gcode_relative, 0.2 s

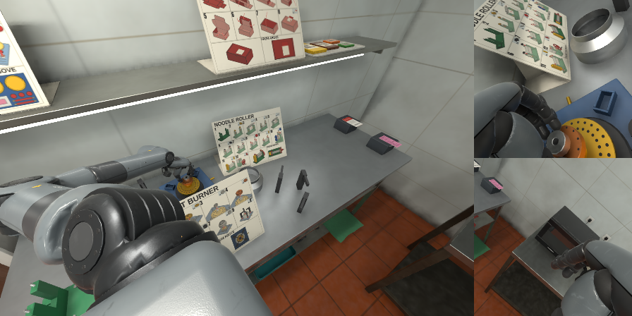R 510 -330 586, 0 0 -100, 100 0 0, 96, tips 17 -13 122, 29 106 123, 6 107 125, -18 107 121. L 229 670 120, -2 0 -100, -97 -22 2, 33, tips 17 -22 124, 26 -72 125, 6 -71 125, -13 -40 67. Base. Head 54 43. Camera 98 67 768, 43 60 -68, 81 -58 0

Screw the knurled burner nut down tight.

T2 G91 G1 X2.2 Y0.3 Z0.5 A0.1 B-0.6 C8.7 S32.7
